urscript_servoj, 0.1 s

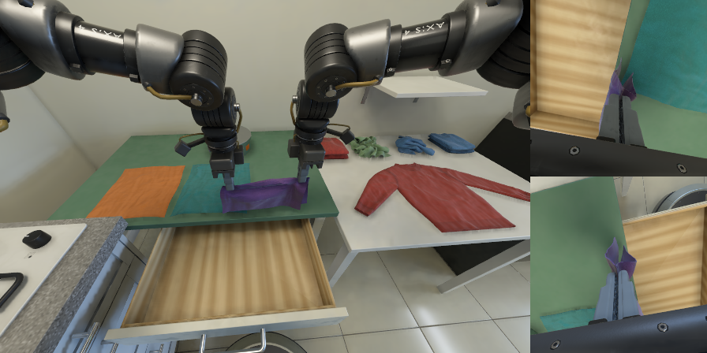R joints 128 13 -114 102 -69 32 83, 502 -111 993, 1 0 -100, -100 -7 -1, 2. L joints 128 11 -113 104 -66 32 97, 482 87 985, 0 0 -100, 100 7 0, 2. Torso joints 615. Base. Head -1 41. Camera 134 -2 1319, 75 -2 -66, -2 -100 0
servoj([2.2298, 0.2354, -1.9838, 1.7763, -1.2004, 0.5668, 1.4483]) # right
rq_move(250) # right
servoj([2.2294, 0.1950, -1.9653, 1.8236, -1.1563, 0.5628, 1.6874]) # left
rq_move(250) # left
set_torso([0.615])
set_base([0.000, 0.000, 0.0000])
set_head([-0.0208, 0.7210])

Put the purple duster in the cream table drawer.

servoj([2.2005, 0.2560, -1.9581, 1.8799, -1.1808, 0.5118, 1.5490]) # right
rq_move(248) # right
servoj([2.1964, 0.2093, -1.9513, 1.9110, -1.1347, 0.4981, 1.7569]) # left
rq_move(248) # left
set_base([0.000, 0.000, 0.0001])
